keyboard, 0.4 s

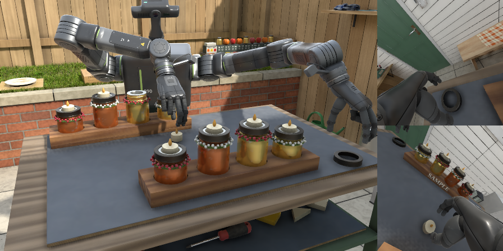R -36 348 961, 1 100 -2, 37 -2 -93, 49, tips 15 15 124, 24 79 125, 6 79 125, -10 40 67, -22 39 60. L 437 336 819, 1 100 -1, -64 1 76, 85, tips 15 3 124, 24 -97 126, 7 -97 125, -10 -40 66, -21 -39 59. Base. Camera 1290, 0 36 93, 100 0 0

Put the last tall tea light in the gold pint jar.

R> f1 x1 L> d9 f23 s4 q1
